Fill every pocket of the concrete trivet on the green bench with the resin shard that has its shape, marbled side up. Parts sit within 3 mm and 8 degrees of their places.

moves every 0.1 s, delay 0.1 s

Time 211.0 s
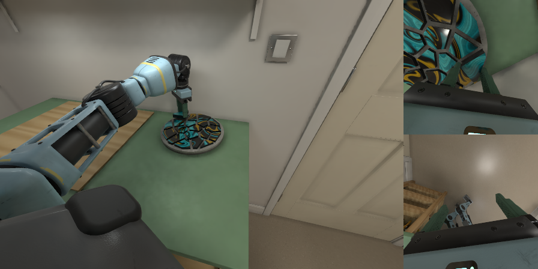C538 R614576187500600500535500406110e587519115 L473596409499600500449500586046e440550340 E540538

hold
L500504499
L500507499500499500500
L500508500
L500506500
L500505500
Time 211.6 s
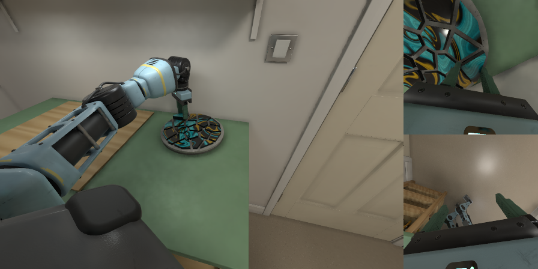C538 R614576187500600500535500406110e587519115 L473599408499600500448499585046e439551340 E540538

L500503500
hold
hold
L500500500
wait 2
L500500500500500500514
L500500500500500500507
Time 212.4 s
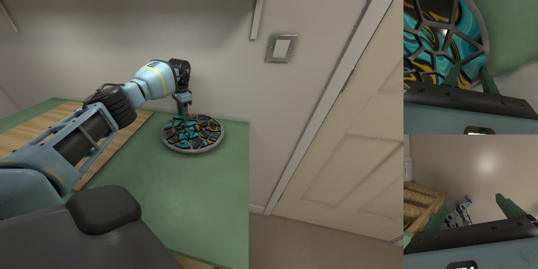C538 R614576187500600500535500406110e586519115 L473600408499600500448499585046e439552340 E540538

hold
hold
hold
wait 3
L500498500
L500495500
